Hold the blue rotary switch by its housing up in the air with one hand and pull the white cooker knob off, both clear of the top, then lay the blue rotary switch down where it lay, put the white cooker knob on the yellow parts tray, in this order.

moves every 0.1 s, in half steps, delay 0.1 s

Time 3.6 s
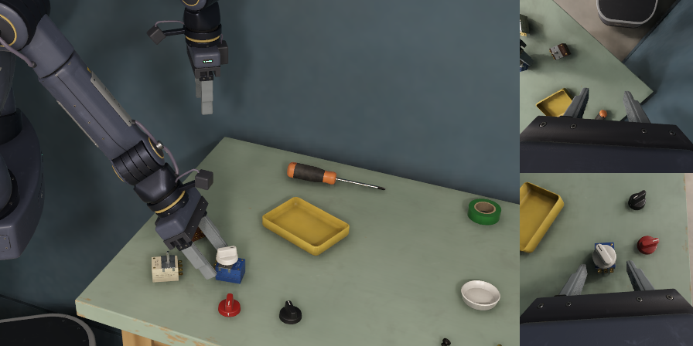C533 R486737541556582488479500402067e411622543 L476695609500600500479500598058e409634649

R503510501500498500500
hold
hold
R498498501500500500460
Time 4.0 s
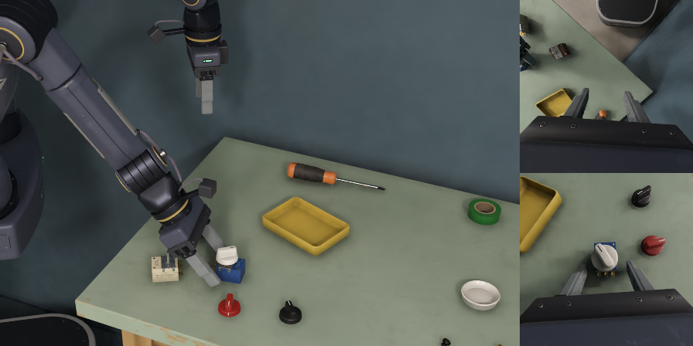C533 R487740540556582489480500402067e413625540 L476695610500600500479500598058e409634649

R498498501500500500460
R498498501500500500460
R497498502500500500460
R497498502500500500460
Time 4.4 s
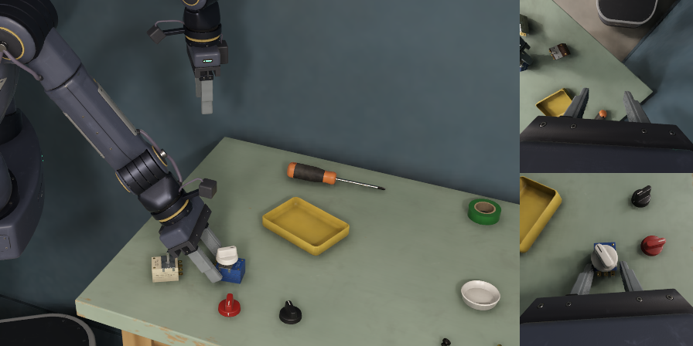C533 R487740540556582489480500402038e413625540 L476695610500600500479500598058e409634649

R497498502500500500490
R498498501500500500490
R498498501499500498490
hold
hold
